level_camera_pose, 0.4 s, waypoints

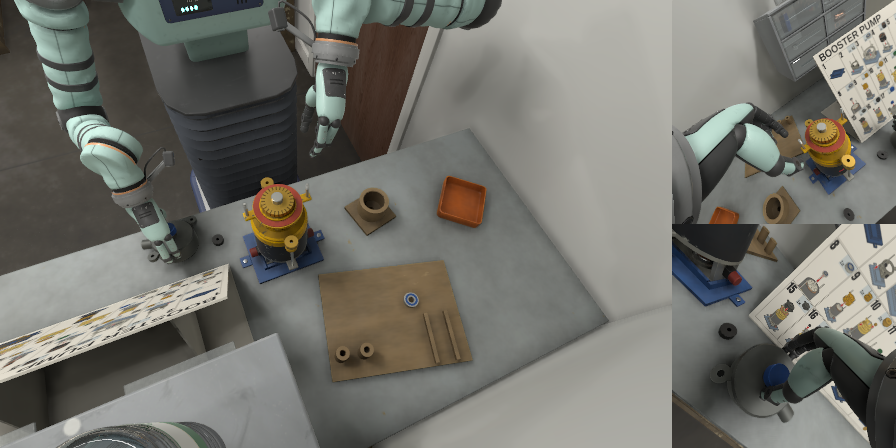R -273 711 307, 0 100 3, 43 3 -90, 52, tips 13 7 105, 18 73 106, 3 71 107. L -3 468 384, -31 95 -10, -31 -1 95, 23, tips 12 -15 105, 13 -64 106, 5 -37 62. Base. Camera 760, 7 89 45, 100 -8 0
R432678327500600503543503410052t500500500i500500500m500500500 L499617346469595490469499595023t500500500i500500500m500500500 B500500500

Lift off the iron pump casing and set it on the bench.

R432679327499600505544505410032t500509500i500491499m501490498 L499617346469595490469500595023
